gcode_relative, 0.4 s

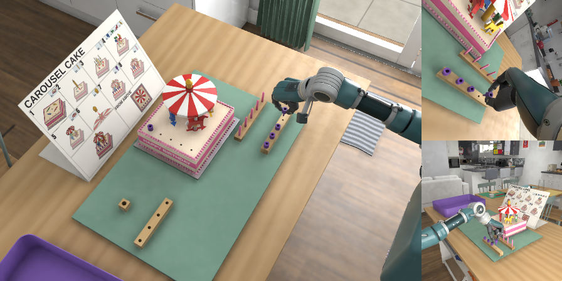R 472 -378 88, -1 -21 -98, 100 0 -1, 4, tips 15 33 125, 16 59 126, 7 44 67, -10 41 60, -21 41 54. Base. Camera 225 450 1143, 29 -48 -82, -86 -52 0

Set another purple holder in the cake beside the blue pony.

G91 G1 X29.8 Y29.3 Z75.0 A0.0 B-0.1 C3.1 S0.0
